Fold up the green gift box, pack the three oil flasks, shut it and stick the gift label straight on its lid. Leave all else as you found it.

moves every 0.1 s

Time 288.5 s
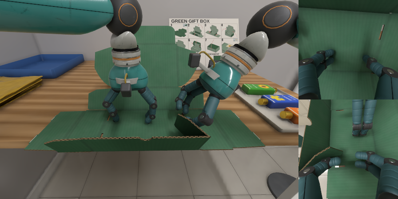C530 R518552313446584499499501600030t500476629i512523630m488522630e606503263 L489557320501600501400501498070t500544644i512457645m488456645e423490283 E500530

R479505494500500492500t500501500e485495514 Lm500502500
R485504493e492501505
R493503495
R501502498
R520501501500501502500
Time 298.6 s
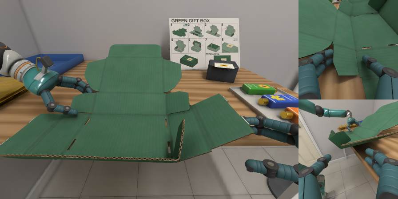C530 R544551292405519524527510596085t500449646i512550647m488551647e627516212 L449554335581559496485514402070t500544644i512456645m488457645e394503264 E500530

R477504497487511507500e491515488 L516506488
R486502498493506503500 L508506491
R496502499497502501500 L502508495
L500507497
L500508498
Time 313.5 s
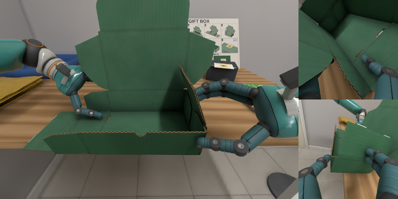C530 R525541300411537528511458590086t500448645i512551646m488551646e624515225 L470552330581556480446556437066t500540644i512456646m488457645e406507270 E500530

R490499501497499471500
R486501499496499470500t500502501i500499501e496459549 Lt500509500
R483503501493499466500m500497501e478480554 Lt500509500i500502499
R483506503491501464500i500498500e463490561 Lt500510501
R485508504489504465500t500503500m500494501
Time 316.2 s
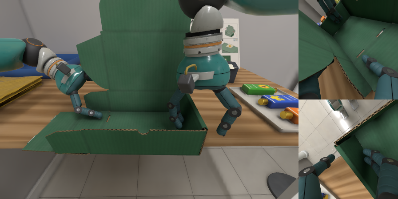C530 R528549305515599491414517548066t500461645i512542647m488546647e587486280 L470551330581555480446556437068t500542644i512458645m488457645e406506270 E500530

R504507516502471503500t500506500i500494500m500491500
R504509515502474506500t500497499i500500499m500497500 Li500501500
R502511512502479508500t500496499i500501499
R501511509501486508500
R500510506501491508500t500499499
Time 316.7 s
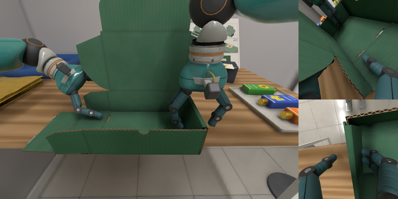C530 R528554312506600499400506507061t500462644i512540646m488542647e591486279 L470551330581556480446556437068t500542644i512458645m488457645e406506270 E500530

R500507504501495506500
Rt500501499i500498499m500497500
Rt500502499i500496499 Li500501500
Rt500503499m500496500 Lt500514499i500500501
R500501501t500503499i500495499m500495499 Li500500501
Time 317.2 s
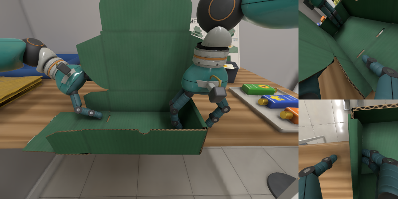C530 R528555313500600500400500502058t500465642i512539645m488540647e593487277 L471551330581555480446556437068t500542644i512457646m488457645e406506270 E500530

Rt500503499i500495499m500495499 Li500501500
Rt500503499i500494499m500494499 Li500501499
Rt500507504i500501502m500502501 Lt500514500
Rt500509506
Rt500521497
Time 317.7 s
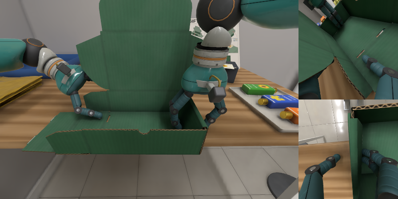C530 R528555313500600500400500502052t500472645i512540646m488541647e593487278 L471551330581555480446556437068t500543643i512457645m488457645e406507270 E500530

Rt500529488i500491501m500492500
R500501500t500529486i500488502m500483500
Rt500523488i500487502 Lt500514501
Rt500519489i500486501
Rt500519489i500484500 Li500501501
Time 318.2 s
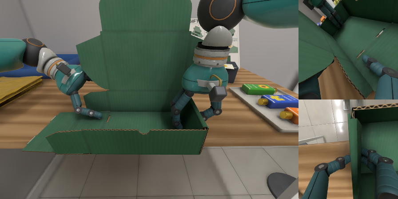C530 R528555313500600500400500503022t500499637i512538649m488539648e593487277 L471551330581555480446556437069t500543644i512457645m488457645e406506270 E500530

Ri500482499m500485499
Rm500484498
hold
hold
Li500501500
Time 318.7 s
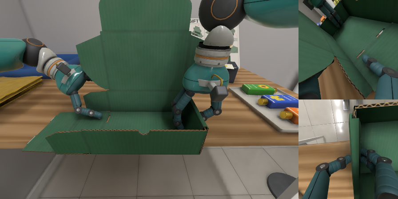C530 R529555313500600500400499503019t500501637i512537650m488537648e594487277 L470551330581555480446556437069t500543644i512457646m488457645e406506270 E500530

hold
R499502500500500503500 Li500501499
R501502500500500508500
R501502500500500509500
R501501500500500508500
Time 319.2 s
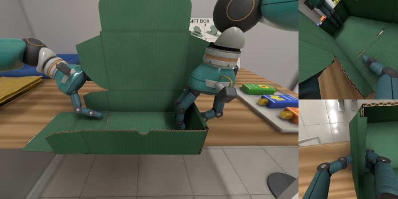C530 R529556313488599500401488503014t500504636i512534650m488535648e598489274 L470551330581556480446556437068t500543644i512457645m488457645e405506270 E500530

R501500500500500507500
R502500500500500507500
R503500501500500506500
R503501501501500505500
R504501501501500505500 Li500500501
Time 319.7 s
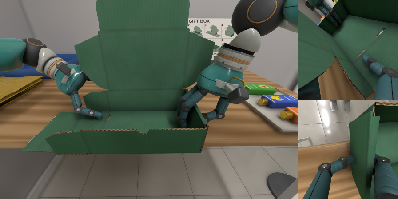C530 R530556313476597501403476503010t500507634i512534650m488535648e604490270 L471551330581555480446556437068t500543644i512457645m488457645e406506270 E500530

R504501501500500505500
R505502500500500505500
R505501501500500505500
R506500501500500505500
R506500501500500505500
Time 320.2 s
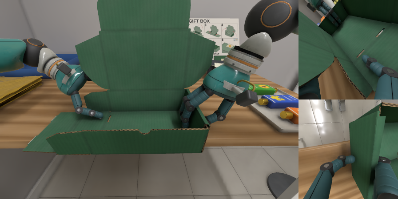C530 R531556313467594501406467502011t500507634i512534650m488535649e608492266 L471551330581555480446556437068t500542644i512456646m488457645e406507270 E500530

hold
R504499501500501502500 Lt500514499
R502499500500501495500
R500498500499500486500 Li500502499
R497499501499500480500
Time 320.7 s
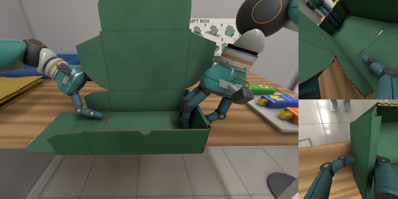C530 R531555313480598500402480502010t500508634i512534650m488535648e605491269 L471551330581555480446556437069t500543644i512457645m488457645e406507270 E500530

R496501501499500478500
R496501500500500481500e472489520
R497500500500500487500i500487498m500489498
R499501500500500492500t500512490m500491499
Rt500513489i500489499 Lt500514500i500501500
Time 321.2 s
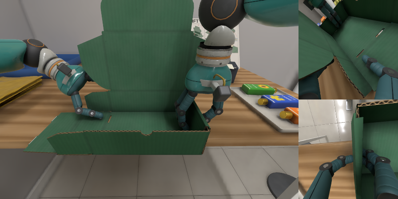C530 R531555313504600500400504503010t500506636i512533650m488534648e594486278 L471551330581555480446556437068t500542643i512457645m488457645e406507270 E500530

R499503500499500498500i500488499
hold
hold
R498503500500500499500t500508494i500488497m500488499
Rt500516487i500481497m500485500
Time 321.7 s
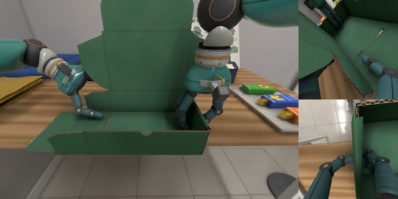C530 R531555313505600500400505503009t500505635i512532649m488532648e593486278 L471551330581555480446556437068t500542643i512457645m488457645e406507270 E500530

hold
Ri500484498m500488500 Lt500514501i500501501
hold
Rm500489498
Ri500485497m500488498 Lt500514500
R497501501
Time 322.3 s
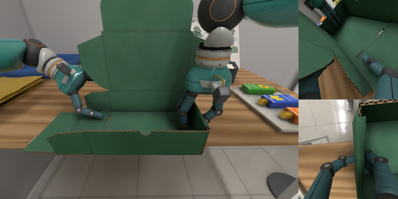C530 R531555313505600500400505503004t500508634i512529650m488530650e593486278 L471551330581555480446556437068t500543644i512457646m488457645e405507270 E500530

hold
hold
R499502501500500507500 Li500502499
R500503501500500514500
R501503501500500515500 Li500501499
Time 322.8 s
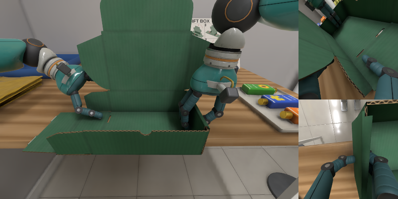C530 R531556313491600500400491503003t500509633i512529650m488530650e598488275 L471551330581555480446556437068t500543644i512457645m488457645e405507270 E500530

R501502501501500513500
R501502501501500511500 Li500501500
R501502501500500509500
R501502501500500509500
R501501501500500509500 Lt500514499
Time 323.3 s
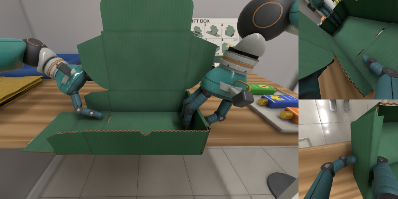C530 R532557313473596501404473502003t500509633i512528650m488529650e606491269 L471551330581555480446556437068t500543644i512457645m488457645e406507270 E500530

R501501501
R501501501500501502500i500487497m500490498
R500500500500501493500
R499499500499500485500
R496498501499500480500t500513488
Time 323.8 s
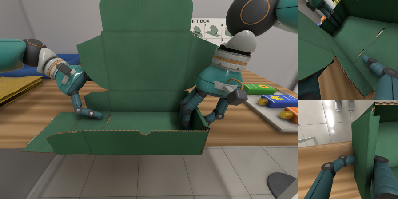C530 R531556313487599500401487502003t500509633i512529649m488530649e602489271 L471551330581555480446556437069t500543643i512457645m488457645e405507270 E500530

R495499501499501479500i500485497m500489498 Lt500513500
R495500501499501483500
R496501500500500489500 Li500500501
R498502500500500494500
R498502500500500496500
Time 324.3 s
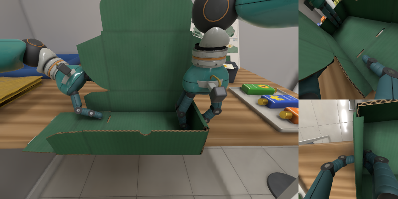C530 R531555313509600500400509503005t500508634i512529649m488530649e591486279 L471551330581555480446556437069t500543643i512457646m488457645e406507270 E500530

Lt500513501
Li500501500
hold
hold
R493503501500500505500t500508494i500492499m500494499 Li500501499
R488502501500500509500t500500501i500499500m500499500
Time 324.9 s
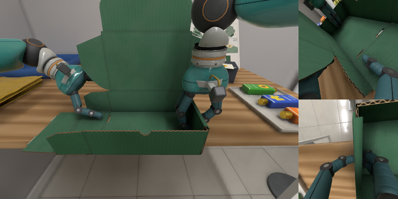C530 R531555313507600500400507503005t500507634i512529649m488530649e592487278 L471551330581555480446556437069t500543644i512457646m488457645e405507270 E500530

R486502500500499507500t500499500i500502500m500502500
R488501501t500499500i500505501m500505501
R489502501t500500498i500506501m500506501 Lt500512500
R490503500t500490497i500513500m500512500
R491503500t500469492i500524499m500523499
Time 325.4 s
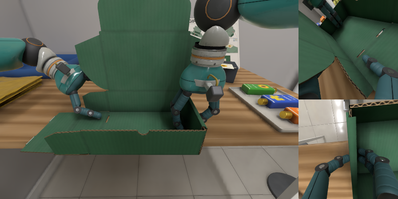C530 R527555313501600500400501503023t500495638i512535650m488536650e592488278 L470551330580556479445556437069t500543644i512457645m488457645e405506270 E500530

R494502500t500464498i500525498m500525498
Rt500464506i500517497m500517497 Lt500512500
Rt500481509i500507497m500506497
Rt500494507i500500498m500499498
Ri500497499m500497499 Lt500511500
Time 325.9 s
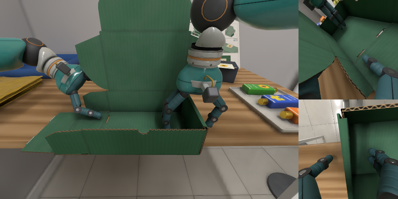C530 R526556313500600500400500502087t500454643i512558647m488558647e591488278 L470551330581556479446556437069t500543644i512457645m488457645e406506270 E500530

Ri500495500m500495500 Li500500501
Ri500494500m500494500
Ri500493500m500494500
Ri500493500m500493500
Ri500493500m500493500
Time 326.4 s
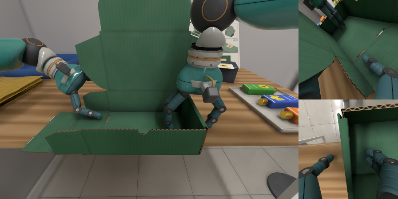C530 R526555313500600500400500502077t500455644i512549647m488549647e591488278 L470551330581556480446556437069t500543644i512457646m488457645e406506270 E500530

Rt500499500i500498499m500497499
R499496501t500503497i500494495m500493495 Lt500510501
R497490502t500508492i500488487m500488486 Li500500499
R497481502t500511487i500487485m500488485
R499473501t500504493i500496493m500496493e501483504
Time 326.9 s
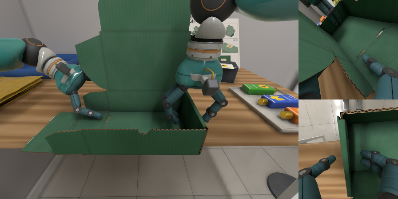C530 R525551314500600500400500502053t500463637i512534635m488534634e591486279 L470551330581556479445556437069t500543644i512457645m488457645e406506270 E500530

R496467499499489500500t500501497i500498495m500498496 L499505501501498500500
R490466497499470500500 L497500503500494500500
R487476497500463500500t500501498 L492501507492486501500e488499493
R487492497500468500500t500503497i500501500 L486505511480477503500
R489503497500472500500t500504500i500496499m500497499 L483508513472472505500t500504499
